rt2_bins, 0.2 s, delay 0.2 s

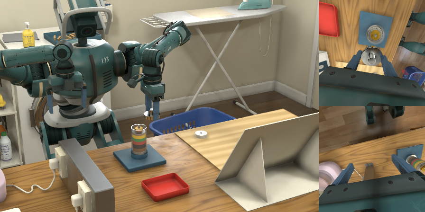R 375 -181 207, 0 0 -100, 0 100 0, 110. L 504 92 179, 0 0 -100, -100 6 0, 57. Base. Camera 2027 -637 902, -83 41 -38, 45 89 0

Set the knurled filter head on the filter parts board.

0 128 128 128 128 128 128 0 131 161 116 129 129 100 145 128 128 128
